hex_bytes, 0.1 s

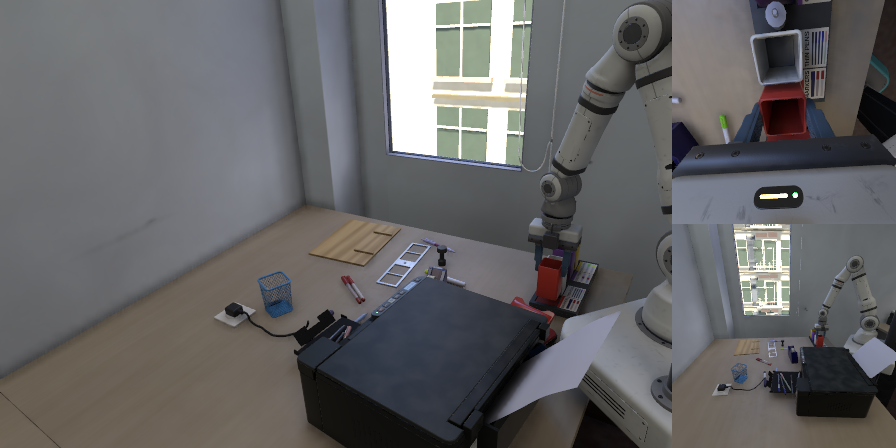R 475 673 1065, 0 100 1, 81 0 -59, 50. Base. Camera 785, -4 43 90, 100 9 0

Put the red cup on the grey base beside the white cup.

7FF80080B800800800956800800800
